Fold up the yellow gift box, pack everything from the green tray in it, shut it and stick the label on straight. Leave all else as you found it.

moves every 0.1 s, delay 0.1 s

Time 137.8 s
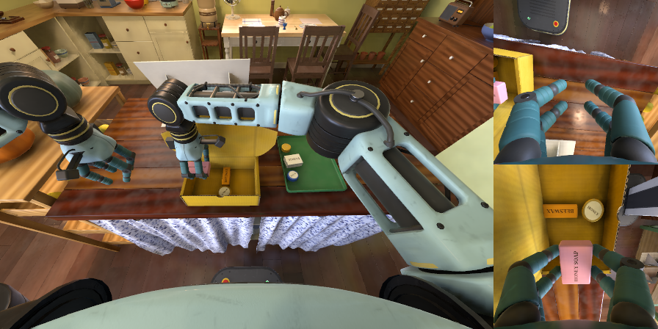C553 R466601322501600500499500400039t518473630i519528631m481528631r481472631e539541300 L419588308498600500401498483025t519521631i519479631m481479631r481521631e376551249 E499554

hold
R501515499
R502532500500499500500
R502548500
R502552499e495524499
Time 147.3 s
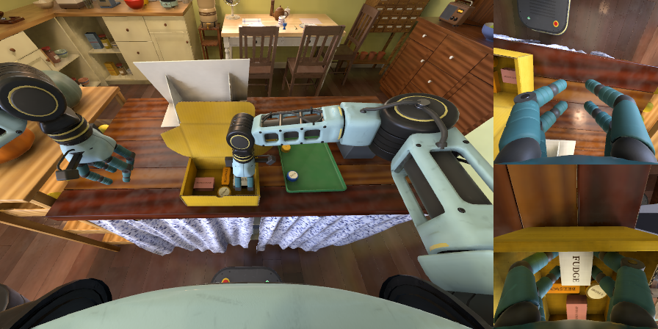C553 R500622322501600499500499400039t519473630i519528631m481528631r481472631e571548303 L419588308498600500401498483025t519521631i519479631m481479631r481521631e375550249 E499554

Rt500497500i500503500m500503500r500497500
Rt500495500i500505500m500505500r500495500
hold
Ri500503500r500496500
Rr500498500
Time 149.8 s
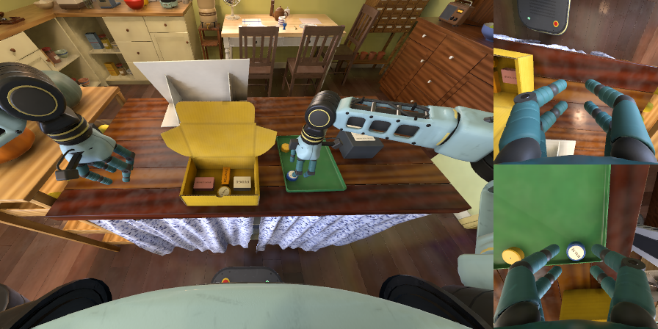C553 R546611330501600500496500400044t519470632i519530631m481530631r481470631e607544286 L419588309498600500401498483025t519521631i519479631m481479631r481521631e375550249 E499554

R502534499
R502534499
R502523499e497507503
R502511499
hold
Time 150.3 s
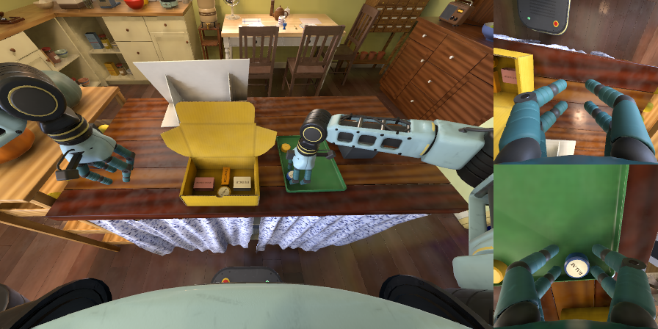C553 R547624330501600499496499400046t519469631i519531631m481531631r481469631e606549287 L419588308498600500401498483025t519521631i519479631m481479631r481521631e375551249 E499554

Rt500504500i500495500m500495500r500504500
hold
Rt500504500i500495500r500504500
Rt500504500i500495500m500495500r500504500
Rt500504500i500495500m500495500r500504500
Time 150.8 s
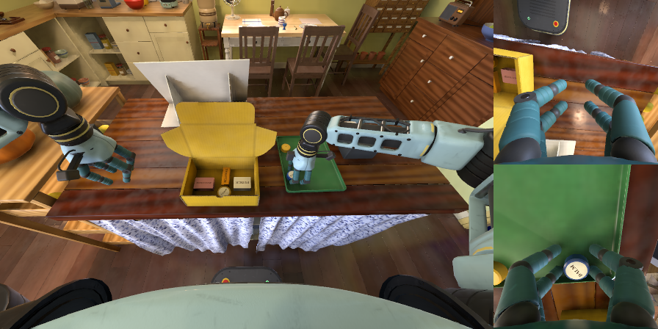C553 R547625330501600500496500400038t519472631i519527631m481527631r481473631e606549287 L419588308498600500401498483025t519521631i519479631m481479631r481521631e375550249 E499554

Rt500504500i500495500m500495500r500504500
Rt500504500i500495500m500501500r500499500
R500500499t500504500i500495500m500501500r500499500
Rt500504500i500495500
Rt500504500i500495500
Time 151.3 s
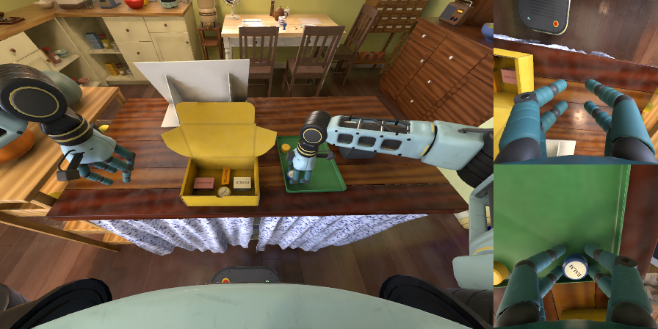C553 R547625330501600500496500400025t519479631i519520631m481525631r481473631e606549287 L419588308498600500401498483025t519521631i519479631m481479631r481521631e375550249 E499554

Rt500504500i500495500
Rt500504500i500495500
Rt500504500i500495500
Rt500504500i500495500
Rt500504500i500495500
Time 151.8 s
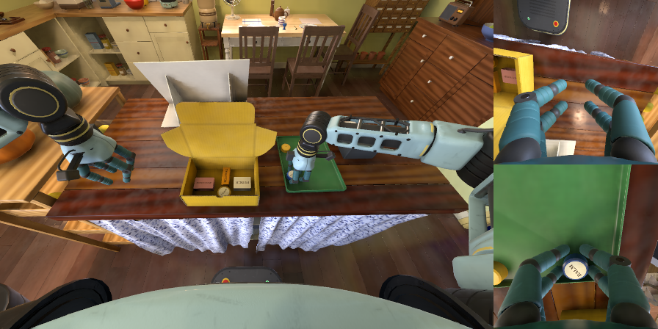C553 R547625330501600500496500400012t519485631i519513631m481525631r481473631e606549287 L419588308498600500401498483025t519521631i519479631m481479631r481521631e375550249 E499554

Rt500504500i500495500
Rt500504500i500495500
Rt500504500i500495500
Rt500504500
Rt500504500
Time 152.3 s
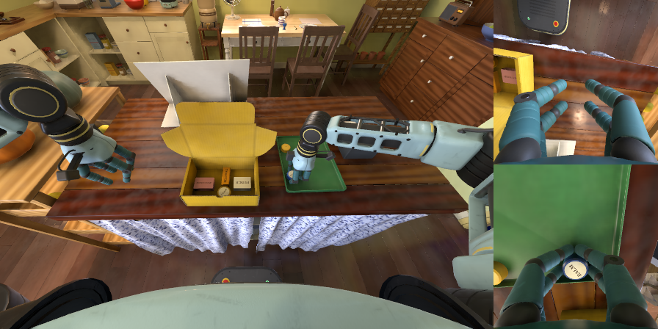C553 R547625330501600500496500400000t519491631i519506631m481525631r481473631e606549287 L419588308498600500401498483025t519521631i519479631m481479631r481521631e375550249 E499554

Rt500504500
Rt500501500i500497499m500497500r500502500
Rt500503499i500493497m500493499r500506499
Rt500503500i500498499m500495500r500505500
Rt500502499i500496498m500498499r500502499
Rt500504498i500494497m500495498r500505499
Rm500495498
Rm500495499
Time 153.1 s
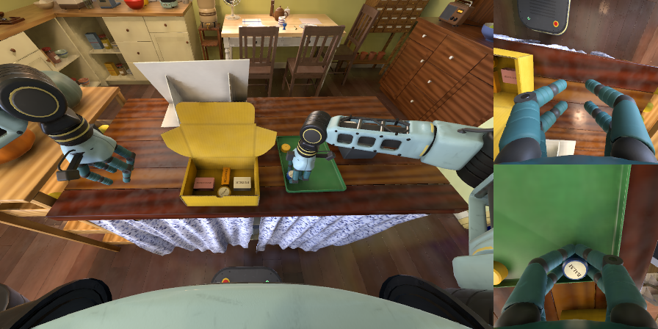C553 R547625330501600500496500400000t519493631i519506631m481524631r481474631e606549287 L419588308498600500401498483025t519521631i519479631m481479631r481521631e375550249 E499554

hold
hold
Rt500503499
hold
Rt500502499i500495498
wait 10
Rt500502499
Ri500496498
hold
hold
hold
Ri500496498
hold
Rt500502499
hold
hold
hold
R500489499
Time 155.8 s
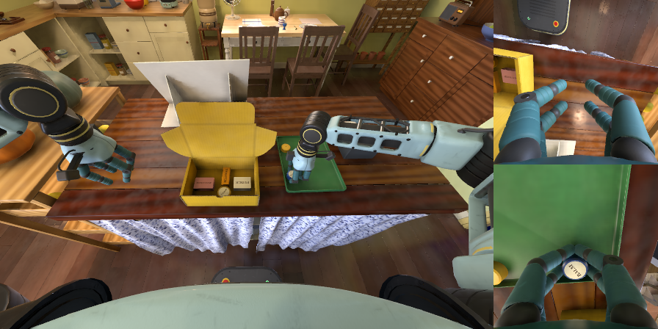C553 R547625330501600500496500400000t519492631i519505631m481524631r481475631e606549287 L419588308498600500401498483025t519521631i519479631m481479631r481521631e375550249 E499554

R500476499
R500458499
R498446496
R489443484e499477498
R477449472
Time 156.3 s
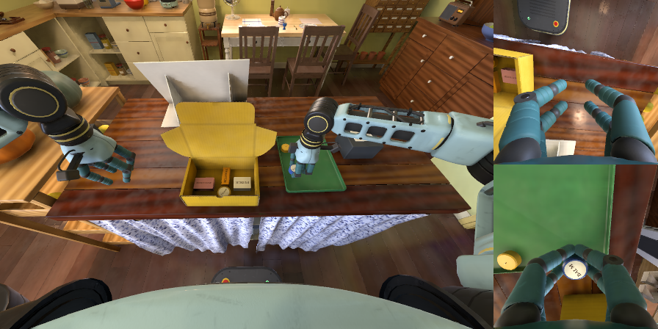C553 R546613330501600500496500400000t519492631i519505631m481524631r481475631e607545286 L419588308498600500401498483025t519521631i519479631m481479631r481521631e375550249 E499554

R457465466500499500500t500501499
R439480468499498500500
R425493479i500497498e445491536
R418500491t500502499i500497498e431494538
R415503500500499500500e425496533
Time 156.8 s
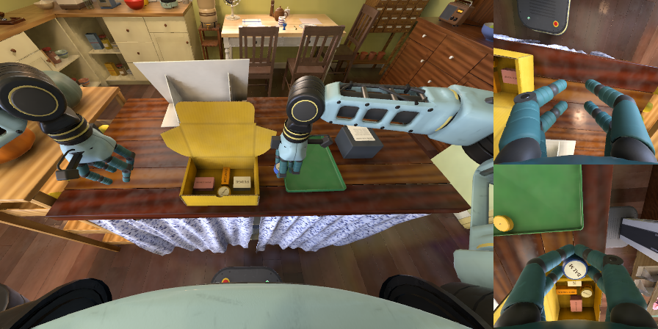C553 R527598319501600500497500400000t519492630i519505631m481524631r481475631e597538293 L418588309498600500401498483025t519521631i519479631m481479631r481521631e375550249 E499554

R414504502e420501526
R414503503501498501500e417505518
R414503503e417508509
R414504503501498502500e414510500
R419504502e418510491
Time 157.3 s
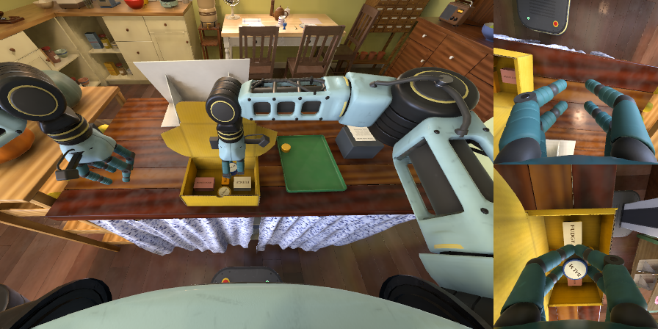C553 R490599321503600499499499400000t519492630i519505630m481524631r481475631e563538303 L419588308498600500401498483025t519521631i519479631m481479631r481521631e375550249 E499554

R443503500e441508490
Re472503493
hold
hold
hold
